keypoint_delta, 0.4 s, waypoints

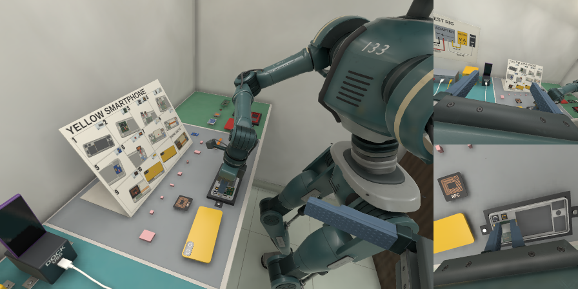R 49 517 492, -19 98 6, 30 0 95, 19. L 82 177 89, -84 7 54, 54 -5 84, 110. Base. Camera 546, 3 58 82, 100 -6 0

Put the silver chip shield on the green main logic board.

R500499500495501486505501515 L500500500 B500500500
